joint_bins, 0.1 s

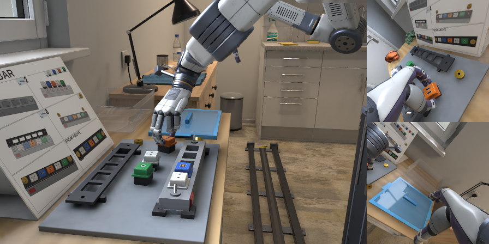R joints -35 23 39 135 46 -75 -8, 309 -410 236, 0 0 -100, 100 0 0, 96, tips 15 -12 123, 21 106 124, 4 106 125, -13 107 122, -28 104 102. L joints 44 -13 -91 56 23 -103 141, 444 -71 54, 0 0 -100, -42 -91 0, 40, tips 15 -20 124, 24 -75 125, 7 -74 125, -10 -40 66, -21 -39 59. Torso joints 847. Base. Camera 275 823 368, 13 -95 -28, -99 -14 0

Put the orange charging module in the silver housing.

128 128 128 128 128 128 128 255 128 128 128 128 128 128 128 128 128 128 128 128 128 128 128 128 128 128 128 128 128 128 106 128 128 128 128 128 128 128 128 128 128 128 128 128 128 128 128 128 128 128
